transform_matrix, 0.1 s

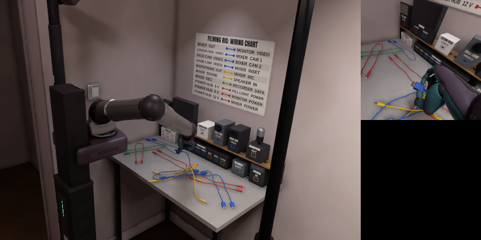R 445 -134 133, -15 32 -93, 91 41 0, 6, tips 18 31 108, 18 61 108, 7 44 63, -10 41 57, -20 38 54. Base. Camera -594 -1186 858, 66 67 -34, 72 -69 5
matrix: -0.386 0.910 -0.150 0.445 0.851 0.415 0.323 -0.134 0.356 -0.003 -0.934 0.133; gripper: 0.006; thumb: 0.018 0.031 0.108; index: 0.018 0.061 0.108; middle: 0.007 0.044 0.063; ring: -0.010 0.041 0.057; little: -0.020 0.038 0.054
base: 0.000 0.000 0.000

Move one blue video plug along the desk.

matrix: -0.226 0.970 -0.087 0.475 0.899 0.242 0.364 -0.173 0.374 0.004 -0.927 0.222; gripper: 0.000; thumb: 0.021 0.060 0.087; index: 0.024 0.034 0.088; little: -0.019 0.038 0.054
